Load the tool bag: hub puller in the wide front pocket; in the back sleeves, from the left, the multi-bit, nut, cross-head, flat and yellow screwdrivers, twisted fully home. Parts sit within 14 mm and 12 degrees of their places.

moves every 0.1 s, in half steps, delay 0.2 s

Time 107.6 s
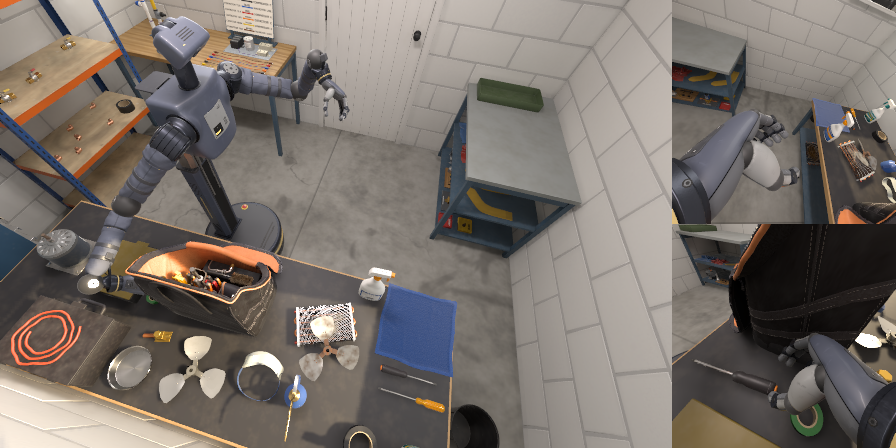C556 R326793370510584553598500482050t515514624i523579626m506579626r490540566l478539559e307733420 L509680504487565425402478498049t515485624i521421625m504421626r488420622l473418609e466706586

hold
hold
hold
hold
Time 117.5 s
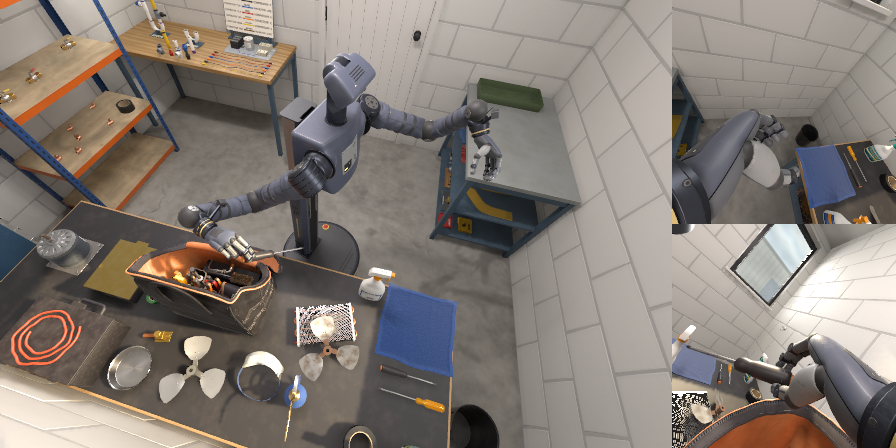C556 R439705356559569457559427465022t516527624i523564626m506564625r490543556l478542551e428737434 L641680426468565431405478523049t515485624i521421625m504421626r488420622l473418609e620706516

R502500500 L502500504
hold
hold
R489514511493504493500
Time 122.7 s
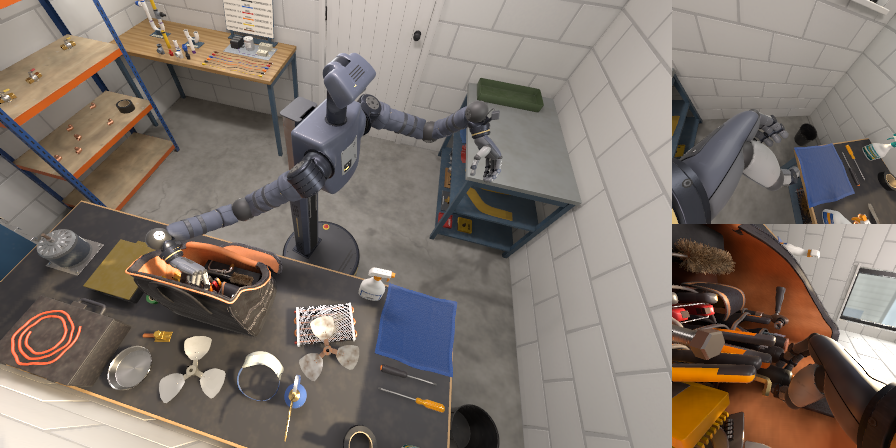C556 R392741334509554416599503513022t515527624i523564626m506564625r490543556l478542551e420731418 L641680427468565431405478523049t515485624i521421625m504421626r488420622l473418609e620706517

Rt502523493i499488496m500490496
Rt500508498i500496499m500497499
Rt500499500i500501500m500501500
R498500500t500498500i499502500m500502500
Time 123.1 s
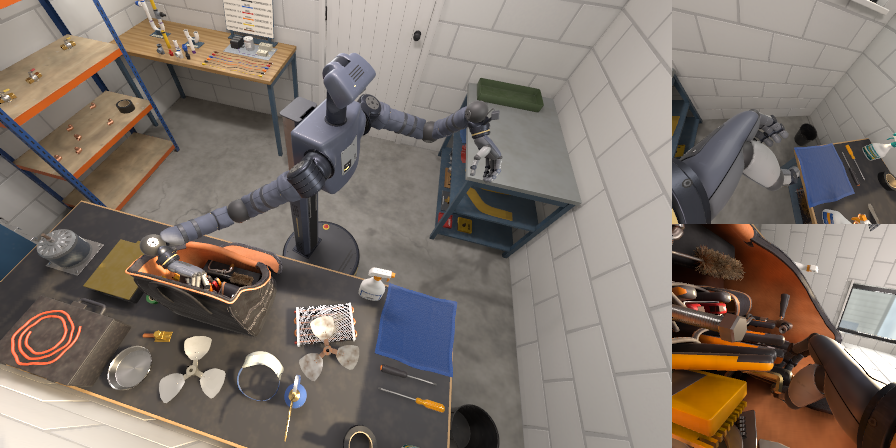C556 R392743334515555418598502519023t515526624i524565626m506564625r490543556l478542551e418729415 L641680427468565431405478523049t515485624i521421625m504421626r488420622l473418609e620706517

R498500500t500497500i499503500m500503500
Rt500497500i500504500m500504500
Rt499496500i500505500m500505500r500498504l501498502
Rt499496500i500503500r500499503l500499503
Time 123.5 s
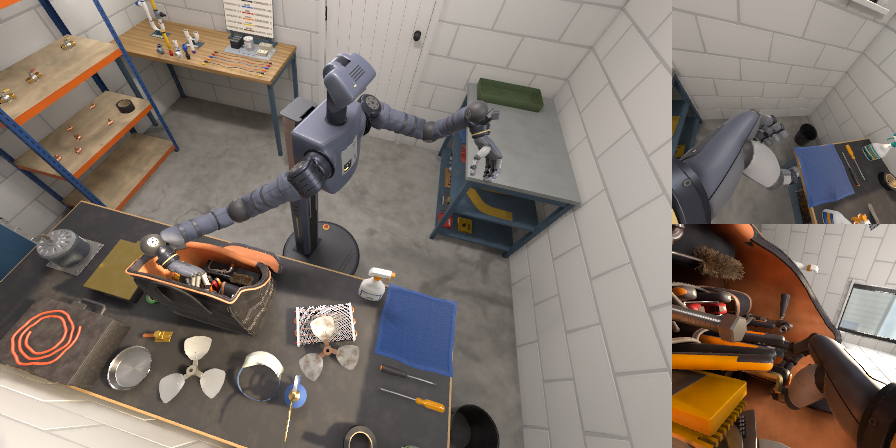C556 R392743334515555418598502519029t516524624i523568626m506568626r490543556l478542551e418729415 L641680427468565431405478523049t515485624i521421625m504421626r488420622l473418609e620706517

Rr500498507l500498506
Rr500500504
Rt498498500r500500504l500500503
Rr500500502l501500502
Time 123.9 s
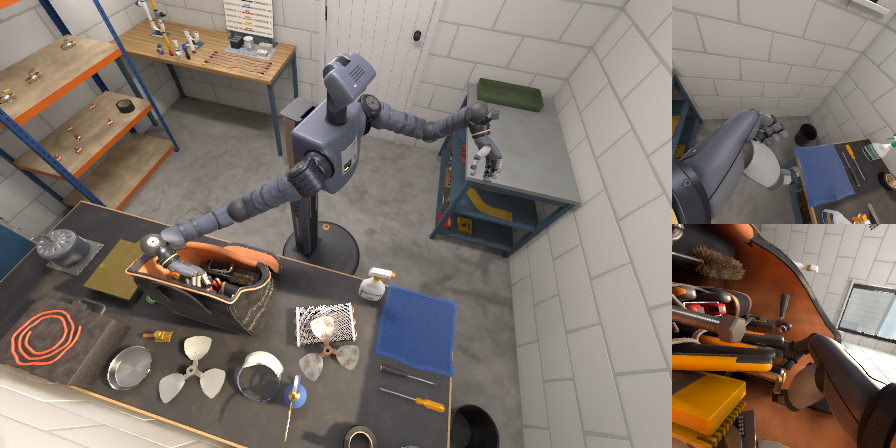C556 R392743334514555418598503519034t516522624i523571626m506571626r490541562l478539557e418729415 L641680427468565430405478523049t515485624i521421625m504421626r488420622l473418609e620706517

Rr500500502
hold
Rr500499501l500500501
Rr500499501
Rt498498501
R500494502
R509470515502500500500
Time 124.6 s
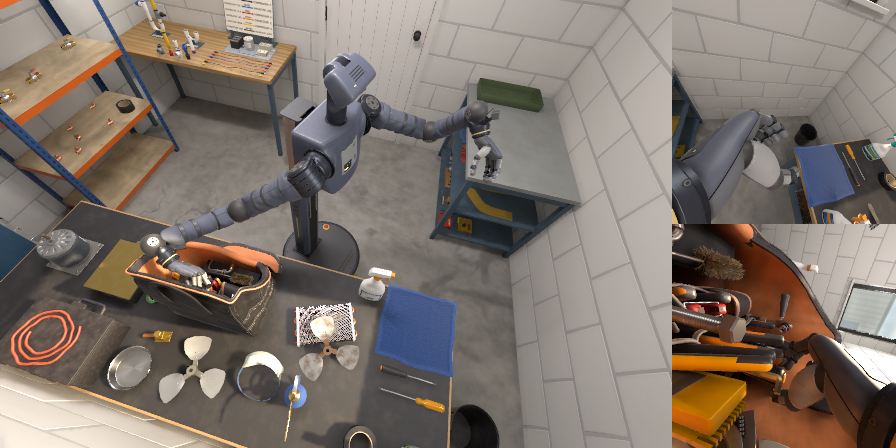C556 R392743334514555418598502519034t515522624i523571626m506571626r490540566l478539559e418729415 L641680427468565430405478523049t515485624i521421625m504421626r488420622l473418609e620706517

R521442530506502501500
R545420540512506499500t500501500e493486556
R573412542520508496500t501502500e492480566
R599422535529512494500e495482554
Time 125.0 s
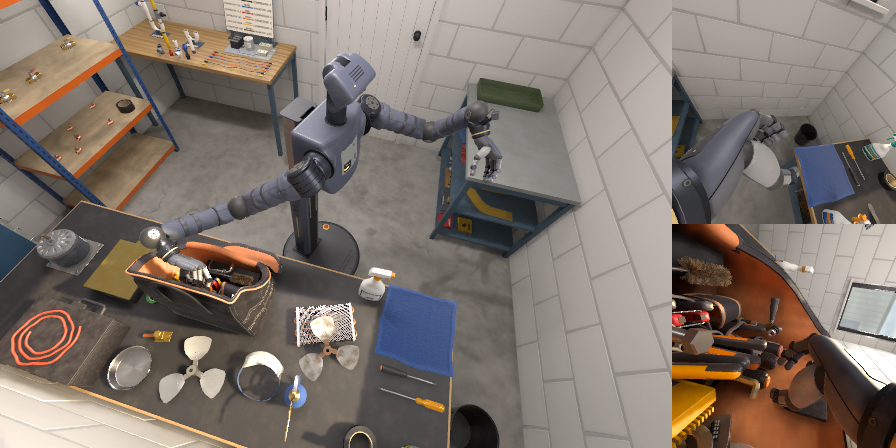C556 R397732339512559420599502517036t514520625i523571626m506571626r490540566l478539560e418728422 L641680427468565431405478523049t515485624i521421625m504421626r488420622l473418609e620706517

R615438522535514493500t501498500i500503500m500503500e502496526
R624456509537516491500t501493500i500508500m500508500e501502506
R628472501539520489500
R631484495541522488500
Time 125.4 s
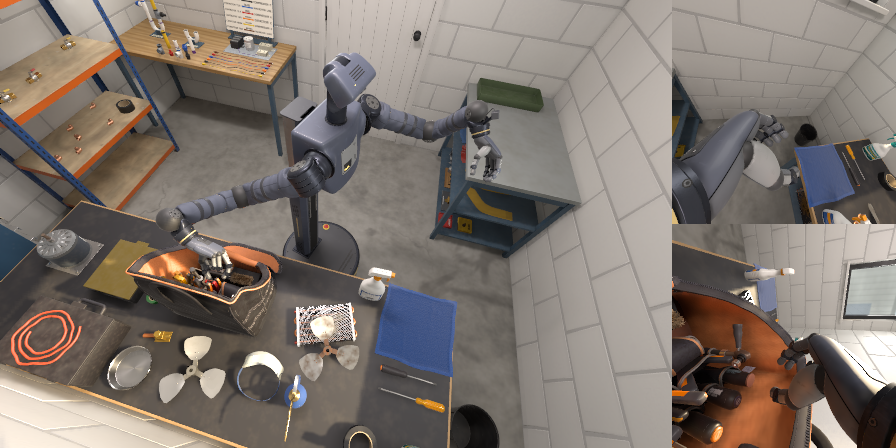C556 R421718345508576436600495505041t515519625i523575626m506575626r490540566l478539560e417726430 L641680427468565430405478523049t515485624i521421625m504421626r488420622l473418609e620706517

R633492494541522486500e498504460
R633502490542524484500e501512442
R632512483544528484500e508522428
R628520481544532482500e510518431
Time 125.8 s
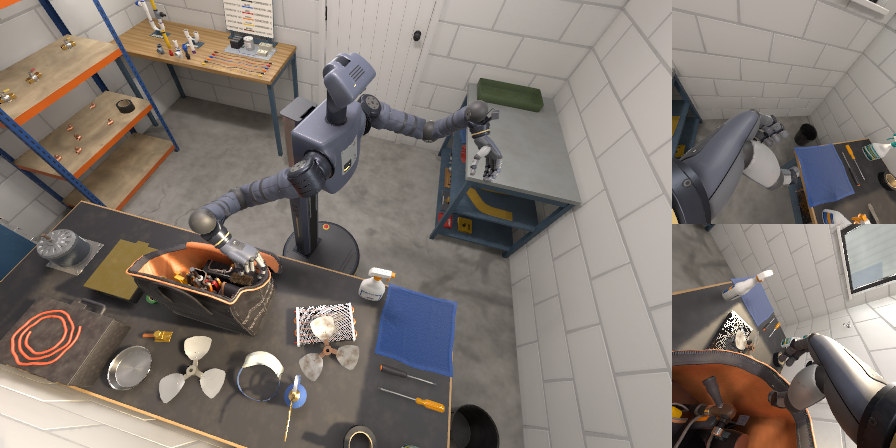C556 R450717345507592461598487485049t515515625i523579626m506579626r490540566l478539560e416725423 L641680427468565430405478523049t515485624i521421625m504421626r488420622l473418609e620706517

R626526481542536480500e507508440
R620538484542540478500
R614546486542544478500
R604552485538548475500
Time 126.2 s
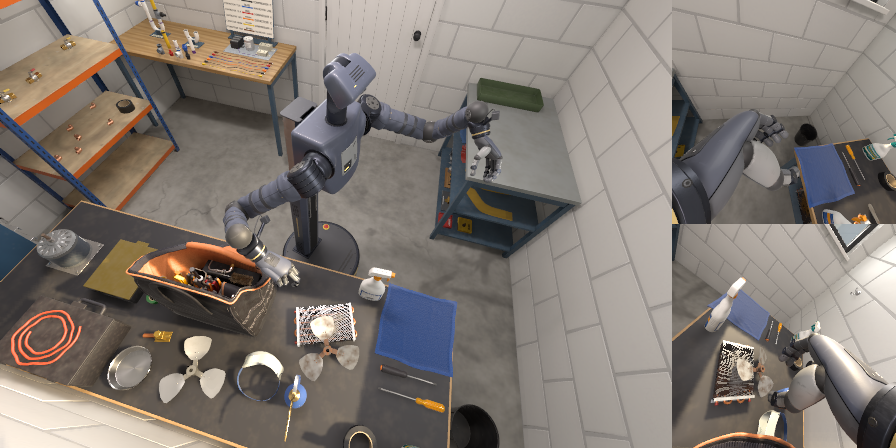C556 R477724342514599491588484455049t515515625i523579626m506579626r490540566l478539560e417728410 L641680427468565431405478523049t515485624i521421625m504421626r488420622l473418609e620706517

R594558484534552475500
R583562487532554475500
R575564489530556477500
R568568484526558478500
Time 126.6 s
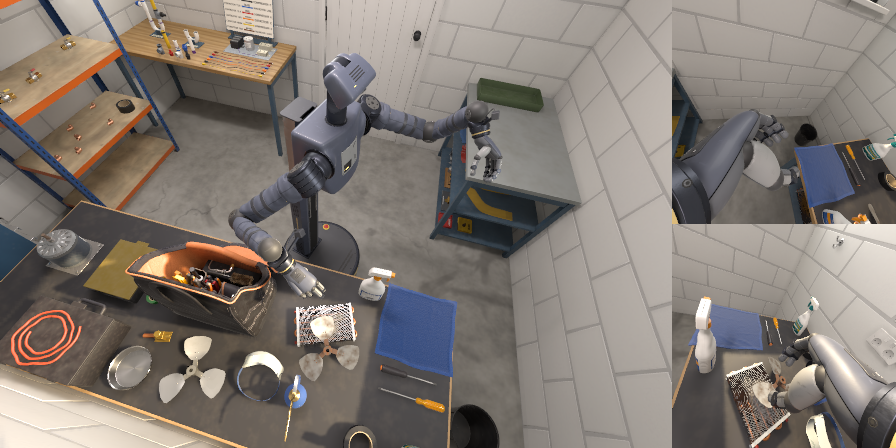C556 R499736340532594510562487422049t515515625i523579626m506579626r490540566l478539560e422734406 L641680427468565431405478523049t515485624i521421625m504421626r488420622l473418609e620706517

R562572481524560478500e560558525
R562576477522562480500
R563576469520562482500
R568574454515560485500
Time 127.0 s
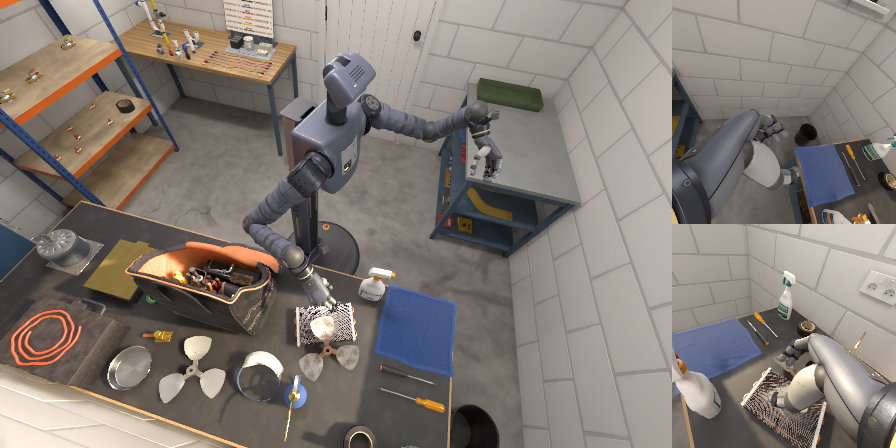C556 R514751336551586508521497402049t515515625i523579626m506579626r490540566l478539560e436746410 L641680427468565431405478523049t515485624i521421625m504421626r488420622l473418609e620706517

R576570438513556489500e608554483
R579558421509544493500e599536452
R578544406502530498500e602524437
R577534400500518504500e601510426
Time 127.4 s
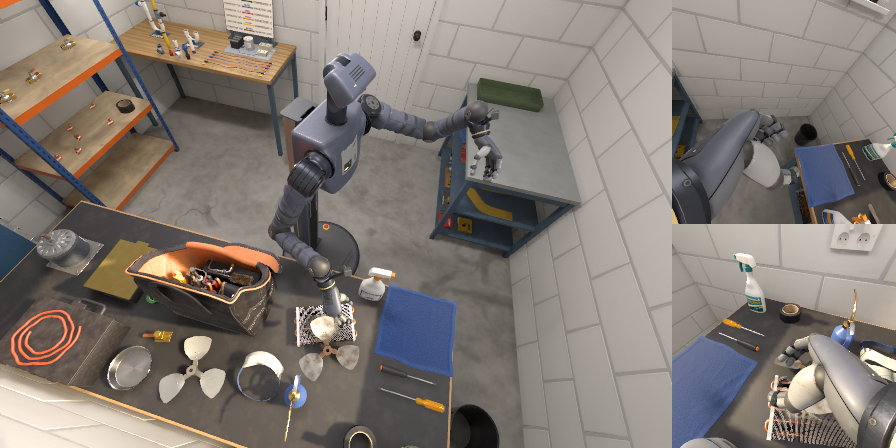C556 R531765323560580495481508402049t515515625i523579626m506579626r490540566l478539560e459758407 L641680427468565430405478523049t515485624i521421625m504421626r488420622l473418609e620706517

R575530398497512506500e591498422
R573536398493506507500
R571548404493500509500
R563568417495496510500
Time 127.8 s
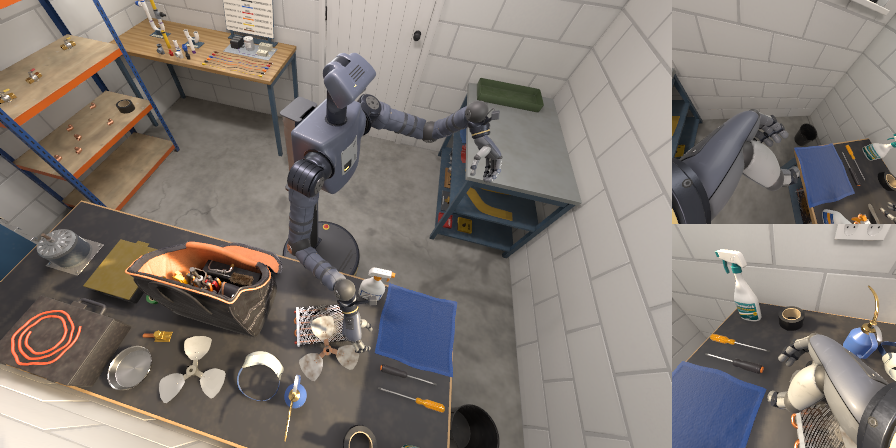C556 R548773301557582488472505404049t515515625i523579626m506579626r490540566l478539560e480759391 L641680427468565430405478523049t515485624i521421625m504421626r488420622l473418609e620706517

R554586432495496508500
R538586457495498506500
R522572480
R508542495
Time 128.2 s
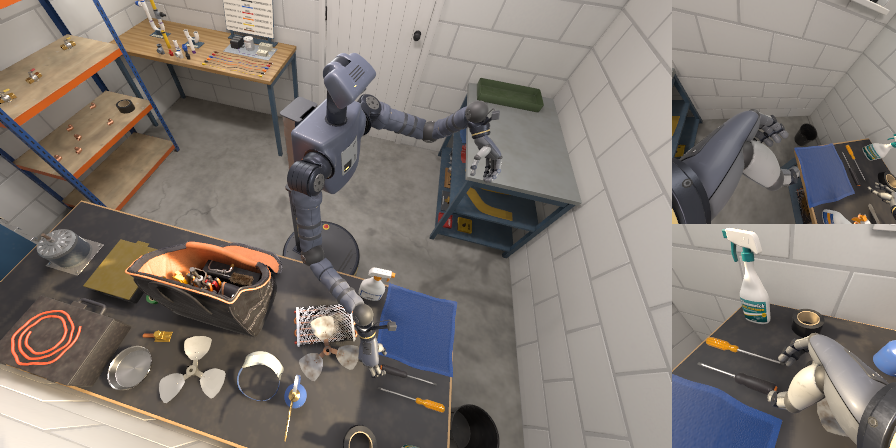C556 R560789286552584487474501403049t515515625i523579626m506579626r490540566l478539560e492755381 L641680427468565431405478523049t515485624i521421625m504421626r488420622l473418609e620706517

hold
R496502500
hold
R500506500
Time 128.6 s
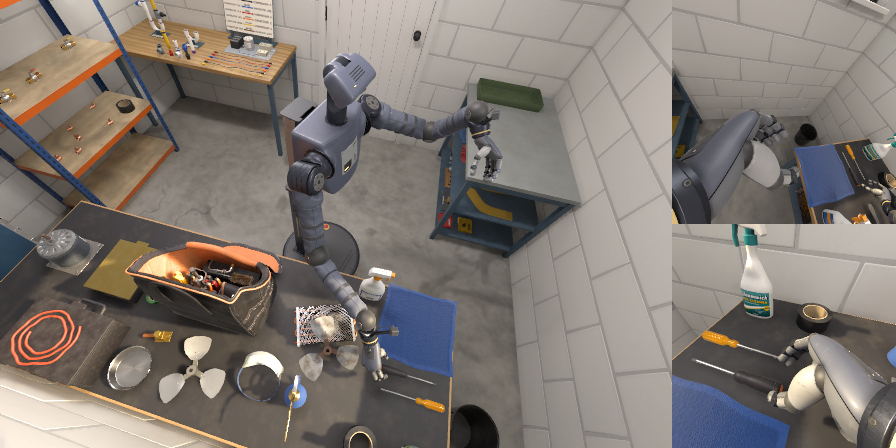C556 R562795285552584486474500403049t515515625i523579626m506579626r490540566l478539560e494755381 L641680427468565430405478523049t515485624i521421625m504421626r488420622l473418609e620706517

R506526501
R514546499t500501500i500498500m500498500
R516554499
R514550497500502500500
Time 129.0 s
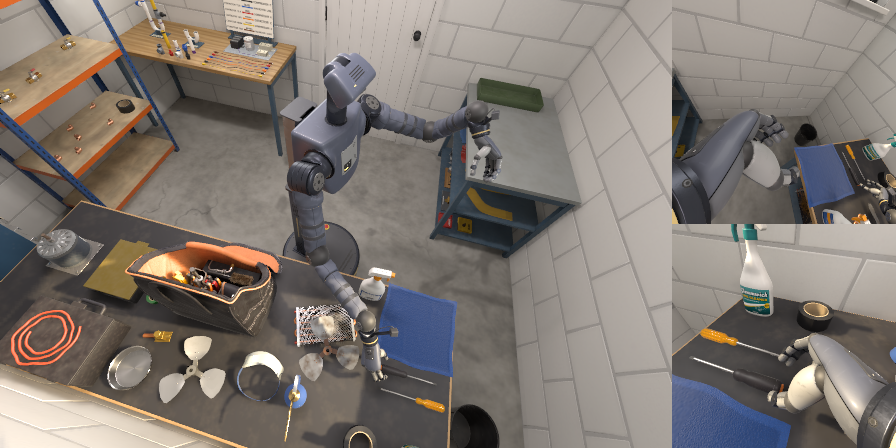C556 R563800285552584486474500403049t515515625i523579626m506579626r490540566l478539560e497754381 L641680427468565430405478523049t515485624i521421625m504421626r488420622l473418609e620706517

R512542499
R508532499
R502518500
R500504500
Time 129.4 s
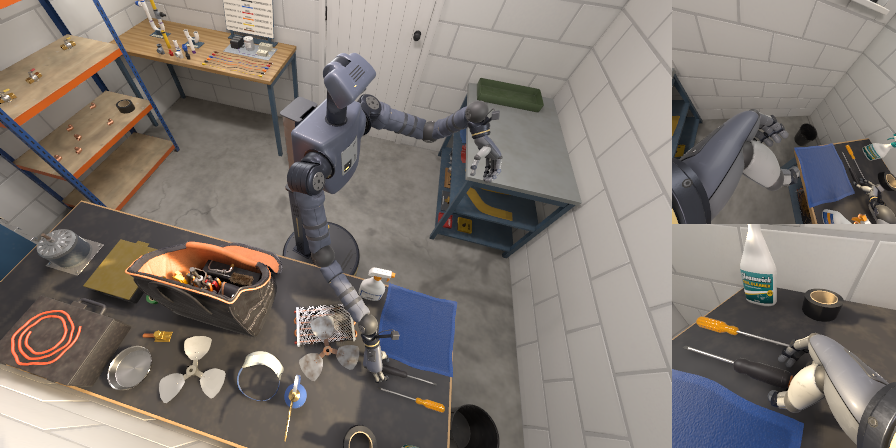C556 R566810285552584486473501404047t515516625i523577626m506577626r490540566l478539560e501753380 L641680427468565431405478523049t515485624i521421625m504421626r488420622l473418609e620706517

hold
Rt500505500i500495500m500495500
Ri500494500
Rt500506500i500494500m500494500
Rt500506500i500493500m500494500
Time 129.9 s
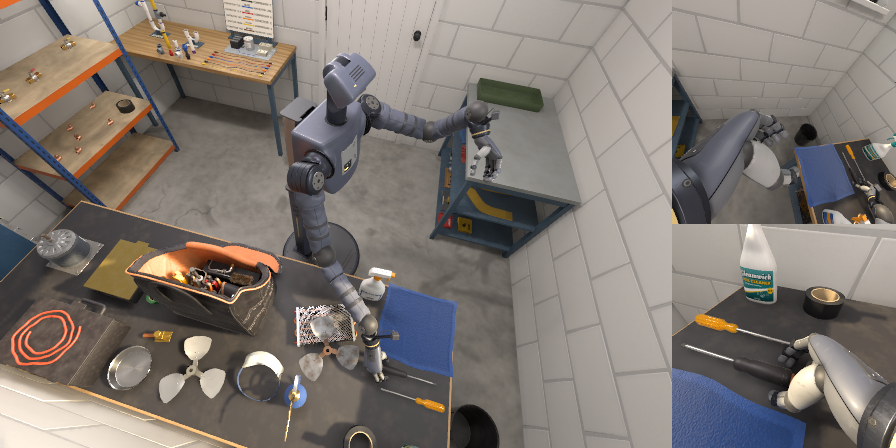C556 R566810285552584486473500404042t515518625i523575626m506575626r490540566l478539560e502753380 L641680427468565431405478523049t515485624i521421625m504421626r488420622l473418609e620706517

Rt500506500i500493500m500494500
Rt500506499i500493499m500494499
Rt500507499i500493499m500494499
Rt500501500i500499500m500494500
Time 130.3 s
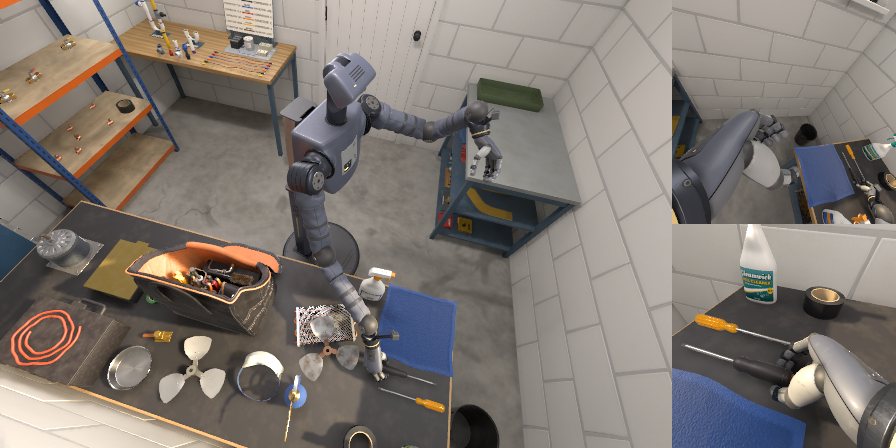C556 R566810285552584486473500404028t515525625i523567626m507569626r490540566l478539560e502753380 L641680427468565431405478523049t515485624i521421625m504421626r488420622l473418609e620706517

Rt500502499i500498499m499500500
Rt501514496i499493498m499496498r500500499l501500499
Rt502526492i498488497m499491496r500500497l501500497
Rt503531489i498484495m500487494
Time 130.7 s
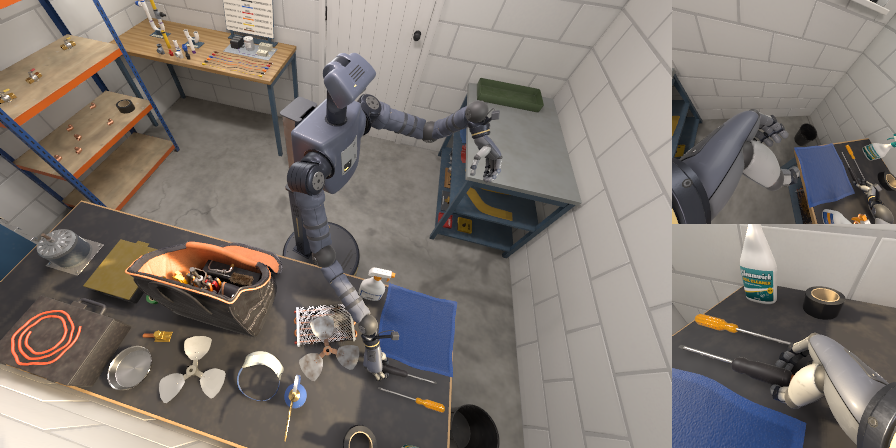C556 R566810285552584486473500404026t515525625i524565626m506565626r490540566l478539559e502753380 L641680427468565430405478523049t515485624i521421625m504421626r488420622l473418609e620706517

Rr500500497l501500497
Ri498483494m499486494r500500497
Rm499486494l500500498
Rr500500497l500500498
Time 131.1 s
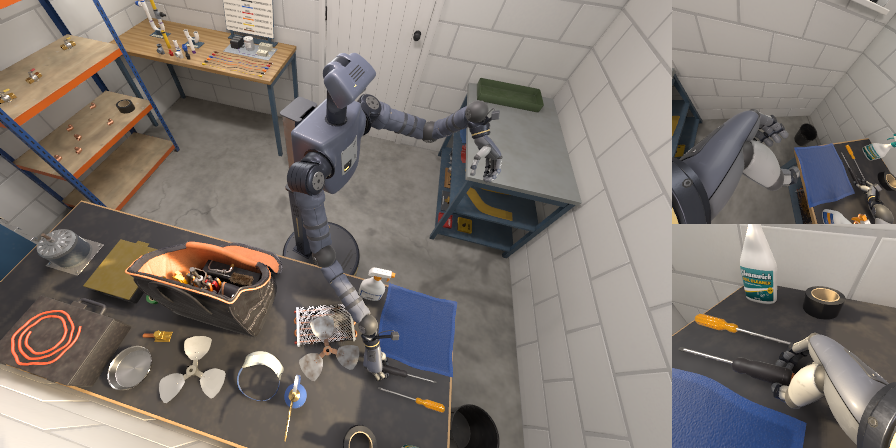C556 R566810285552584486473500404022t515528624i524565626m507565625r490540562l479539556e502753380 L641680427468565431405478523049t515485624i521421625m504421626r488420622l473418609e620706517

hold
R498494500r500501497l500501498
R492468501
R484436505498500502500e467510507
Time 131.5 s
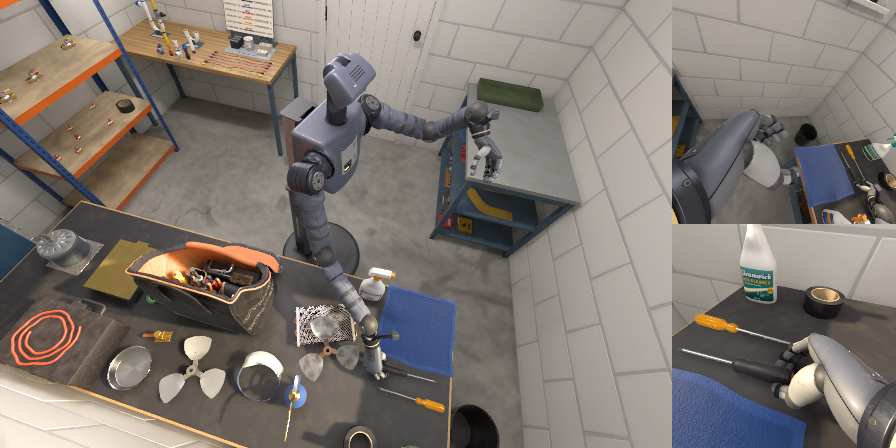C556 R566810285552584486473501404022t515528624i524565626m506565625r490540558l479540553e501753380 L641680427468565431405478523049t515485624i521421625m504421626r488420622l473418609e620706517

R463410511498502504500t504529489r499501499l500501499e449514512
R442398517499502506500
R426398522499502506500
R416404525497502506500i497483494r500501499l500501499
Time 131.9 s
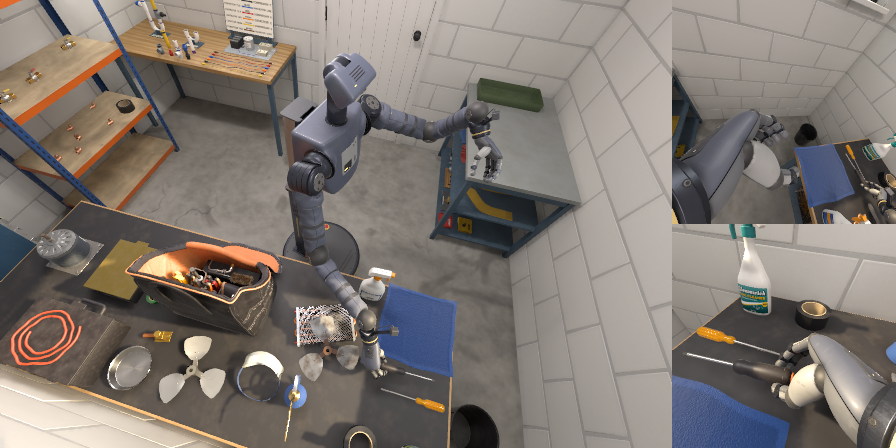C556 R558793287549586484472499404022t515528624i524565626m506565625r490541557l478541552e492756383 L641680427468565431405478523049t515485624i521421625m504421626r488420622l473418609e620706517

R409412526497502506500
R407418528497500506500
R403420528495500506500
R401422530495500506500e421492513
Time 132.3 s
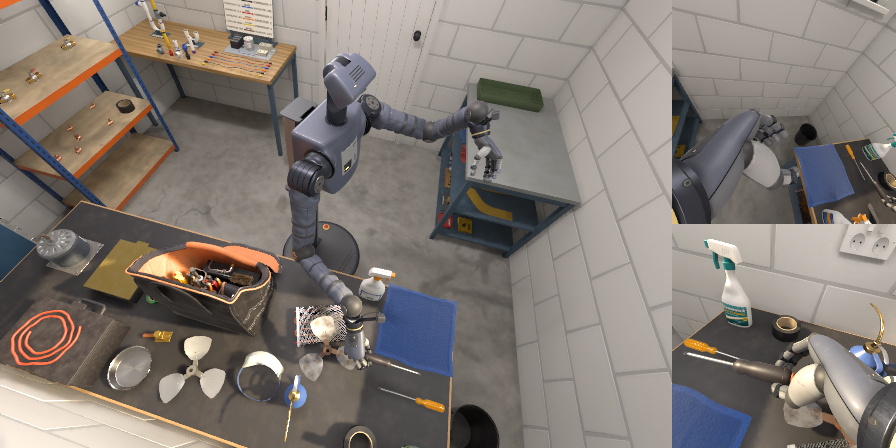C556 R539773293545588482471495405022t515528624i524565626m506565625r490542556l478542551e477757386 L641680427468565431405478523049t515485624i521421625m504421626r488420622l473418609e620706517

R401424532495500506500e420488515
R399426533494500505500e424484521
R397428533494500503500e425482526
R397428533492498503500
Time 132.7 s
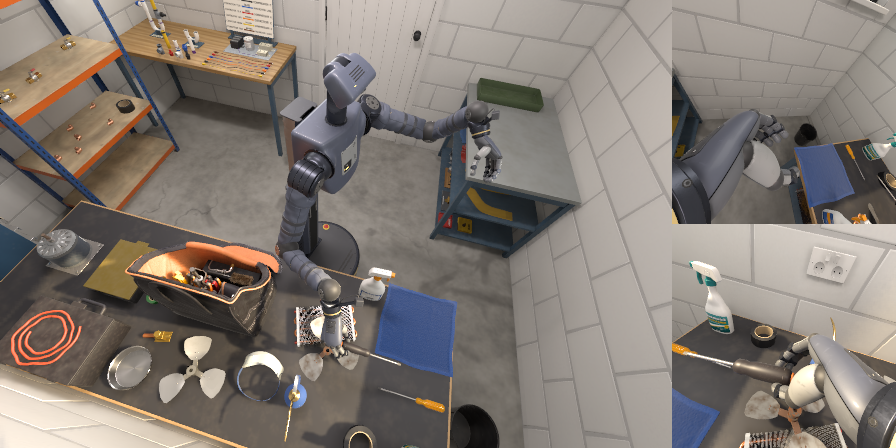C556 R517757300541589478471490405022t515528624i524565626m506565625r490542556l478542551e460755390 L641680427468565431405478523049t515485624i521421625m504421626r488420622l473418609e620706517

R399428535490496503500
R398430537490496503500
R398430541488494501500
R400430543484492501500
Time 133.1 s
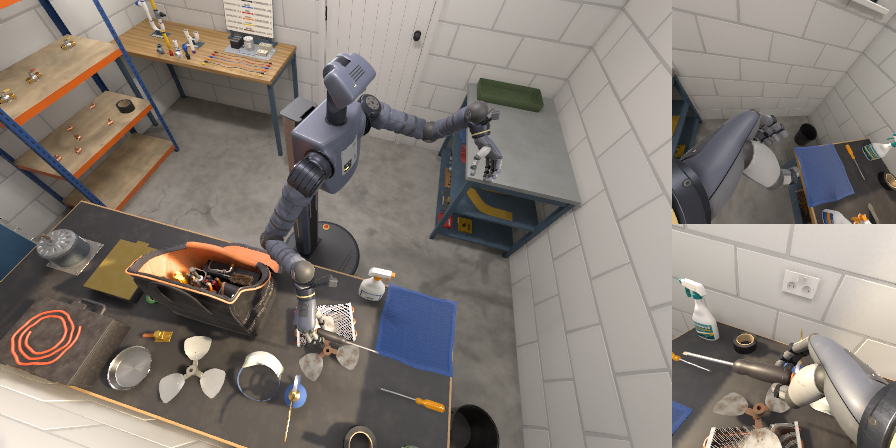C556 R495741307539588473473482405022t515528624i524565626m506565625r490542556l478542551e445751398 L641680427468565431405478523049t515485624i521421625m504421626r488420622l473418609e620706517

R405428548480488498500
R409426550474482494500
R415424557466474493500
R420422561460468493500
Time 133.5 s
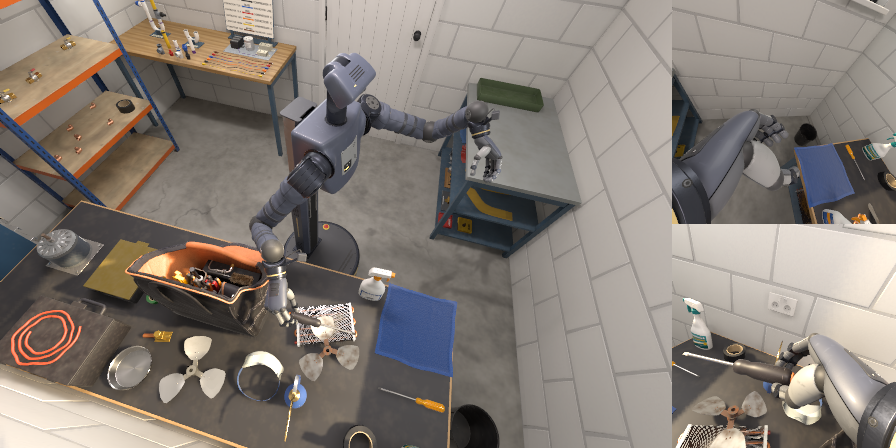C556 R474725317544582464482468407022t515528624i524565626m506565625r490542556l478542551e434746415 L641680427468565431405478523049t515485624i521421625m504421626r488420622l473418609e620706517

R428422562458462494500e489478579
R435424559456458500500e500490542
R435424551455460512500
R432424544456462524500
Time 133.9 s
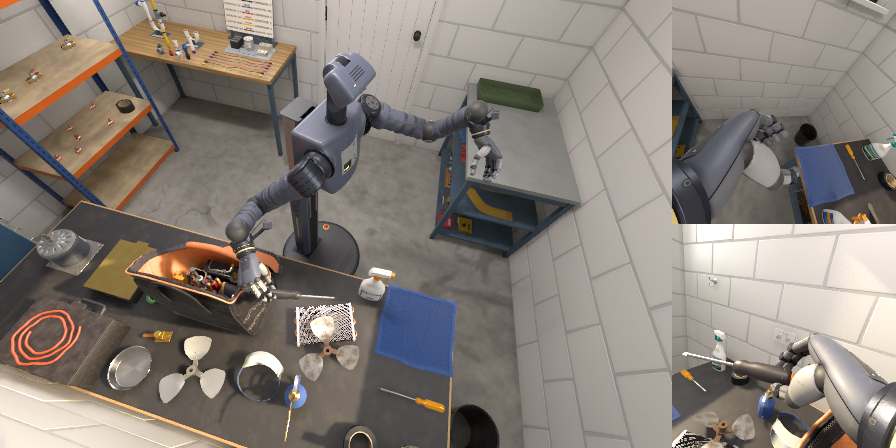C556 R459708331556569454506441419022t515528624i524565626m506565625r490542556l478542551e431741432 L641680427468564430405478523049t515485624i521421625m504421626r488420622l473418609e620706517

R424426540461468537500
R416428537466476547500
R415432533471484554500
R413436527473490558500
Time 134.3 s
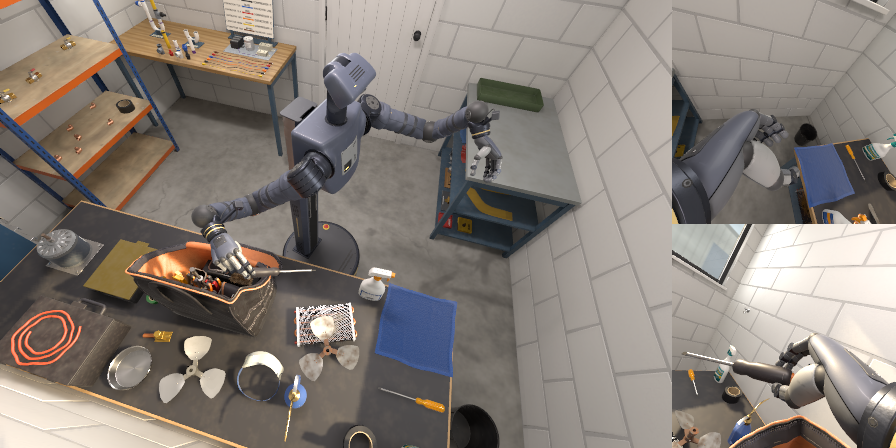C556 R442691339549568446540427445022t515528624i524565626m506565625r490542556l478542551e424734427 L641680427468565431405478523049t515485624i521421625m504421626r488420622l473418609e620706517

R412442520475494558500
R412450518477498558500
R412458516479502560500t505529489r500501500
R410464514479504560500
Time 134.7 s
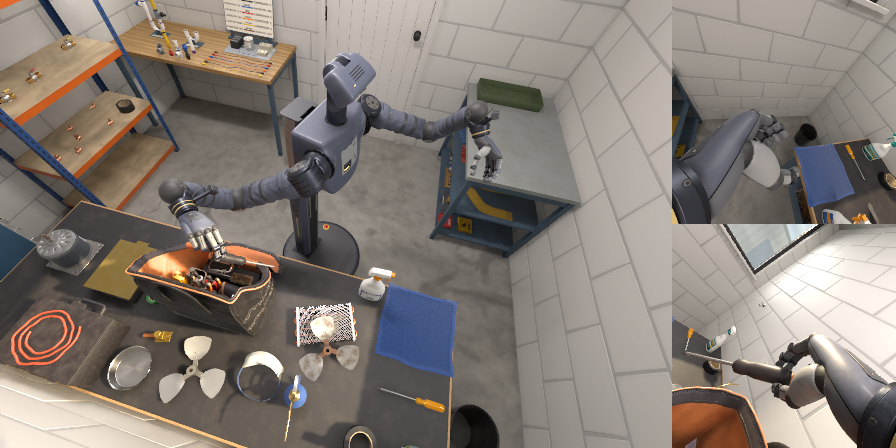C556 R421678344521571433572442461022t515528624i524565626m506565625r490542556l478542551e413720424 L641680427468565430405478523049t515485624i521421625m504421626r488420622l473418609e620706517

R409472512479506560500
R407486510479508560500
R407516504479508558500
R416544497481508553500
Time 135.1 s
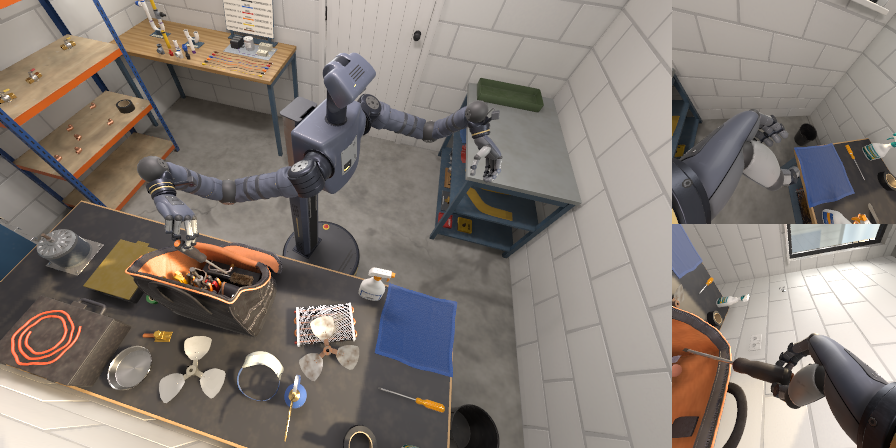C556 R400672347486561422590474464022t516528624i524565626m506565625r490543556l478542551e409711425 L641680427468565430405478523049t515485624i521421625m504421626r488420622l473418609e620706517

R443560491489506537500
R473560490494504520500
R491536493497502508500
R500512498
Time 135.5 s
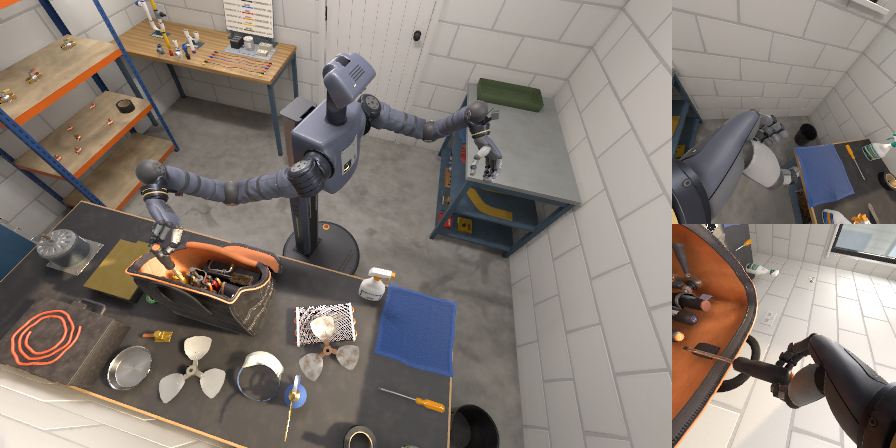C556 R386683345468546418592496462022t517528624i524565626m506565625r490543556l478542551e413719426 L641680427468565431405478523049t515485624i521421625m504421626r488420622l473418609e620706517

hold
hold
R500518500496500502500
R500538500494502503500
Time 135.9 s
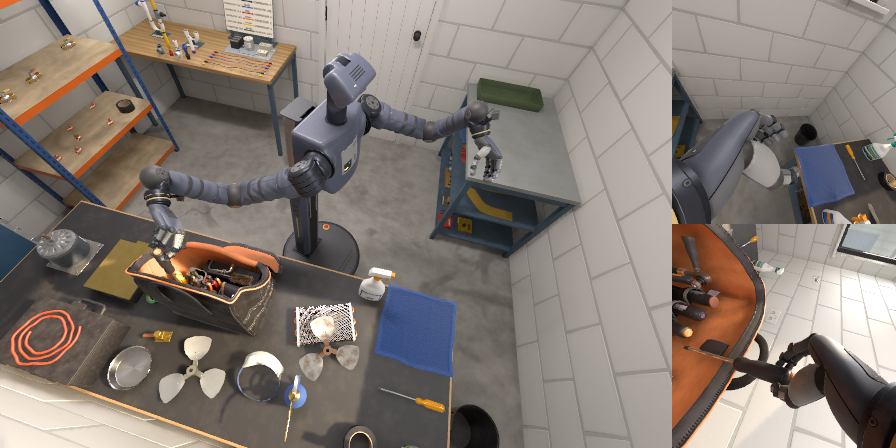C556 R386684345467546418592497461022t517528624i524565626m506565625r490543556l478542551e413720426 L641680427468565430405478523049t515485624i521421625m504421626r488420622l473418609e620706517

R500550498t502529490i497482494
R500552496502500500500
R499552494
R498552496502500498500
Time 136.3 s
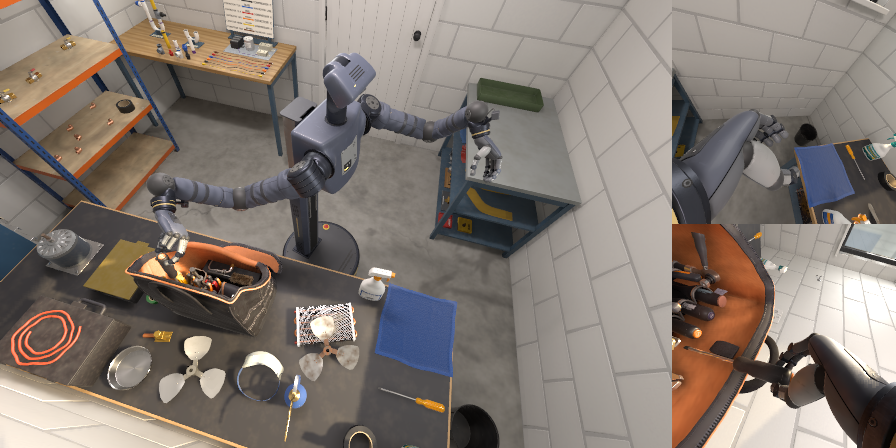C556 R386694344466544417592498461022t516528624i524565626m506564625r490543556l478542551e418728427 L641680427468565431405478523049t515485624i521421625m504421626r488420622l473418609e620706517

R498554496502500498500
R498554496504500500500
R497552494
R497550494504500498500e519522494
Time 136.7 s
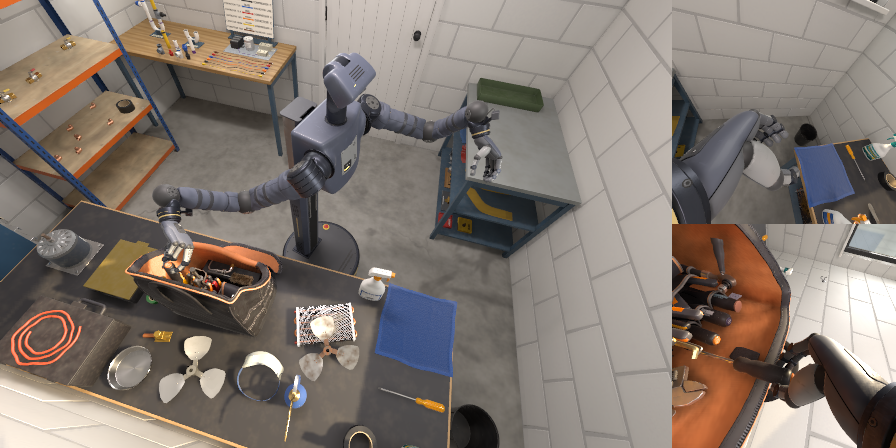C556 R385706343466545418592498461022t516527625i524565626m506564625r490543556l478542551e423733428 L641680427468565431405478523049t515485624i521421625m504421626r488420622l473418609e620706517

R497552492504500498500
R497552490504500498500
R495552490504498498500
R497550490506494501500t501529489m499488495
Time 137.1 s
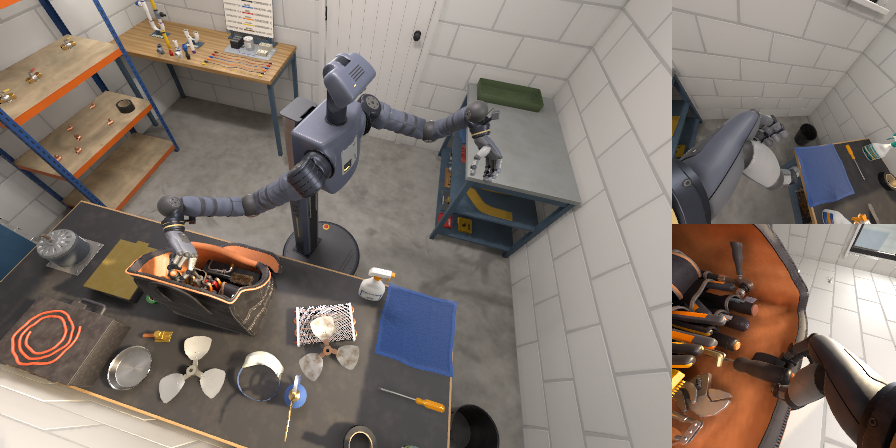C556 R385718341466548419592498461022t516527625i524565626m506564625r490543556l478542551e427738427 L641680427468565431405478523049t515485624i521421625m504421626r488420622l473418609e620706517

R497550490506492501500
R495550490506488499500
R493544491506482499500
R493536493506478501500
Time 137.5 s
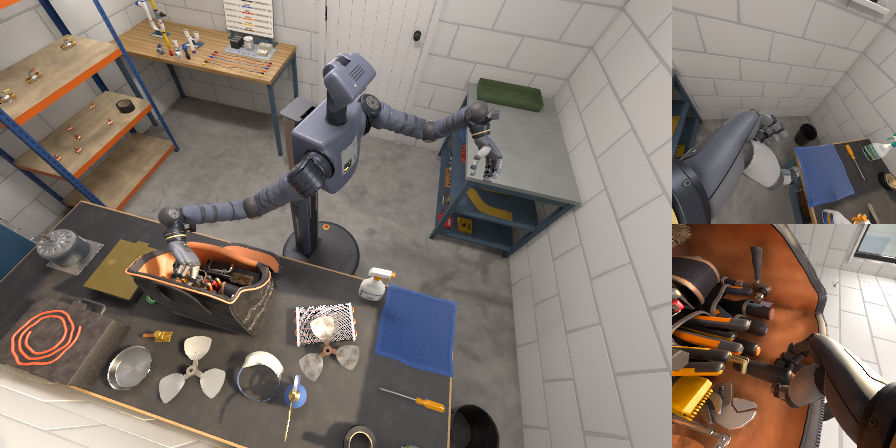C556 R384729339472551419594499466022t515528624i523565626m506565625r490543556l478542551e427739426 L641680427468565431405478523049t515485624i521421625m504421626r488420622l473418609e620706517

R492526497502474500500
R492518497502474498500
R492516499502474498500
R494516497502472500500
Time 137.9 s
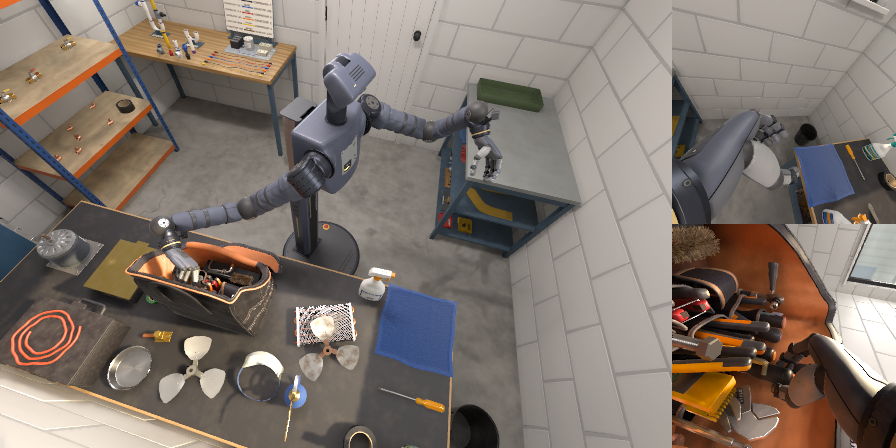C556 R383736337487554417599499484022t515528624i523565626m506565625r490543556l478542551e423734422 L641680427468565431405478523049t515485624i521421625m504421626r488420622l473418609e620706517

R494520497502472500500
R492522497502474500500
R492528497502474500500
R494530497502476502500
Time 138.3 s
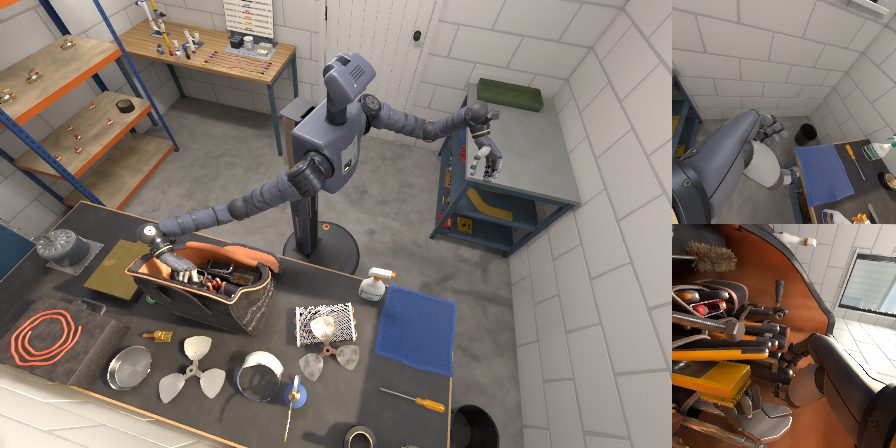C556 R382740337505554416600498505022t515528624i523565626m506565625r490543556l478542551e417727416 L641680427468565430405478523049t515485624i521421625m504421626r488420622l473418609e620706517

R496520500500486502500
Rt501522493i498486495m500490496
Rt500508498i499495499m500497499
R498500500t500499500i500501500m500501500
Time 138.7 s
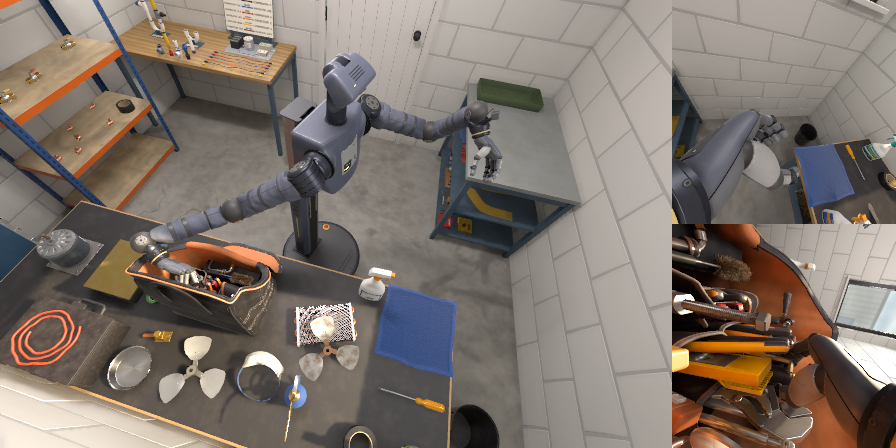C556 R382744336515554417599499517022t515528624i523565626m506565625r490543556l478542551e415723411 L641680427468565431405478523049t515485624i521421625m504421626r488420622l473418609e620706517

Rt500498500i500502500m500502500
R498500500500500500500t500497500i500503500m500503500
Rt500496500i500504500m500504500
Rt500496500i500505500m500505500r500498503l501498502
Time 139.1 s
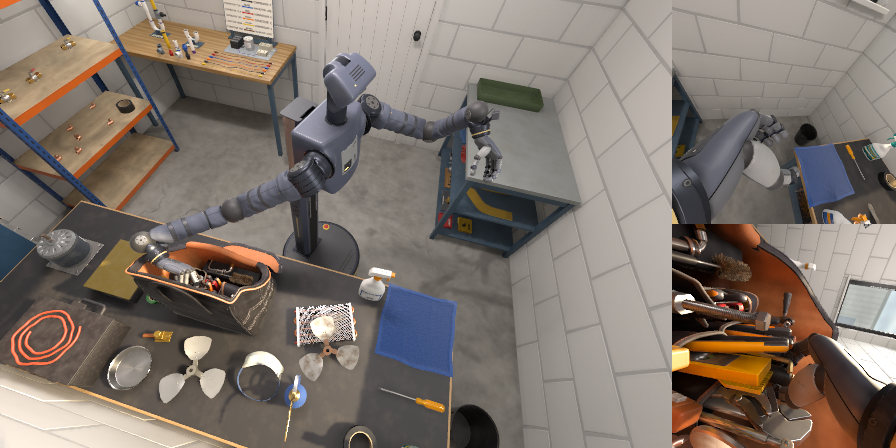C556 R382744336514555418599499517028t515525624i523568626m506567625r490543556l478542551e415723411 L641680427468565431405478523049t515485624i521421625m504421626r488420622l473418609e620706517

Ri501504499m500502500r500497504l500499503
Rt501497500i501501499r500500505l501498505
Rm501500500r500499503
Ri500499500r500500502l500500502
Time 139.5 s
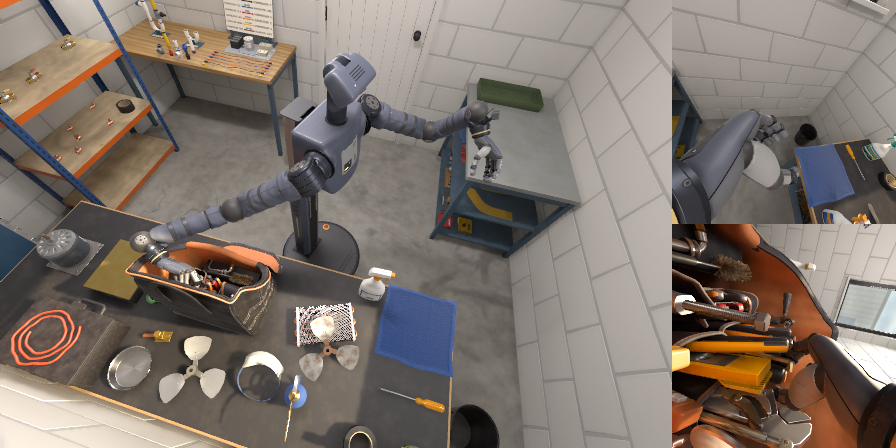C556 R382744337514555418599499517034t515523624i524572625m506571625r490541560l478540554e415723411 L641680427468565430405478523049t515485624i521421625m504421626r488420622l473418609e620706517

R498502500r500500502l500500502
R496502500r500500502
Rr500500502l500500502
Rr500500502l500500502
Rr500500502
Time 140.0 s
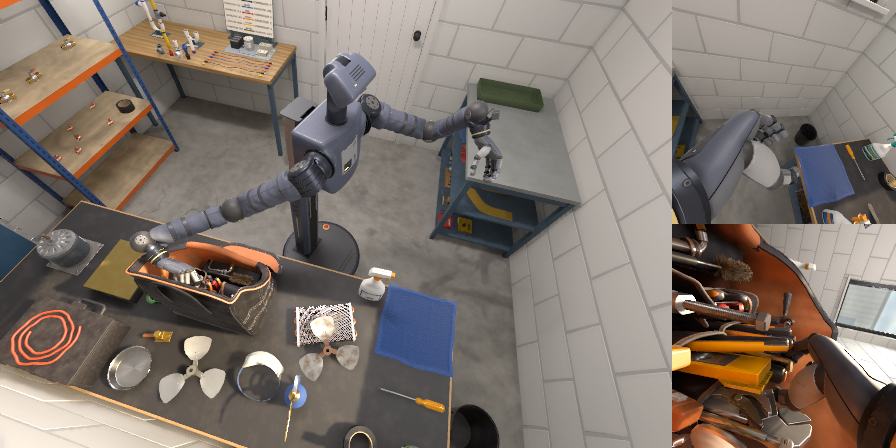C556 R381744337514555417599499517034t515523624i524572625m507571625r490541563l478540558e414723411 L641680427468565430405478523049t515485624i521421625m504421626r488420622l473418609e620706517

hold
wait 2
Rt501497501l501499500 Lt500505501i500494501m500497500r500503499
Lt500513502i501489502m501490501r500517492l501509500
Lt500520500i502480500m501481500r501533475l504529490
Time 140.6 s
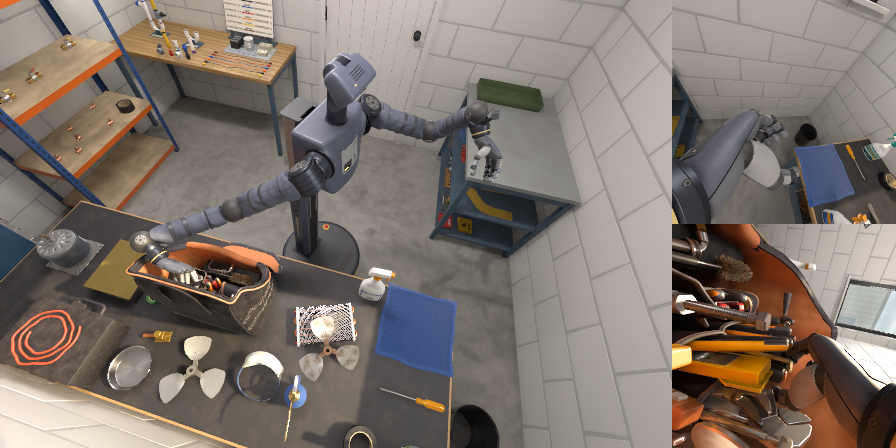C556 R381744337514555417599499517034t515523624i524572625m507571625r490541566l478539559e414723411 L641680427468565430405478523052t515486624i521419625m504420626r488421621l473418609e620706517

Lt500521498i502481498m502478499r502533458l506543466
Li502489498m502484499r503520459l505530455
Li501494498m501492499r501506475l502510467
Lr500501491l500499484
